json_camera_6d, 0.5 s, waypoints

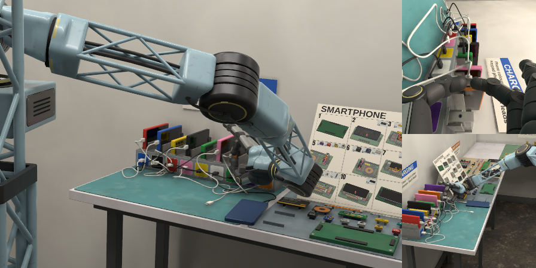R 95 66 1693, -63 -17 76, 9 -98 -15, 5, tips 0 -16 158, 30 96 176, 0 12 161, -30 94 176. Camera 495, 5 -98 -20
{"arm": {"position": [0.095, 0.066, 1.693], "rotation": [-0.770, 0.024, -0.638, 0.093, -0.984, -0.149], "gripper": 0.005, "thumb": [0.000, -0.016, 0.158], "index": [0.030, 0.096, 0.176], "middle": [0.000, 0.012, 0.161], "ring": [-0.030, 0.094, 0.176]}}

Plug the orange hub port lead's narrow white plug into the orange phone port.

{"arm": {"position": [0.095, 0.065, 1.698], "rotation": [-0.768, 0.019, -0.640, 0.096, -0.985, -0.144], "gripper": 0.000, "thumb": [0.000, -0.003, 0.150], "index": [0.030, 0.095, 0.176], "middle": [0.000, -0.009, 0.147], "ring": [-0.030, 0.094, 0.176]}}
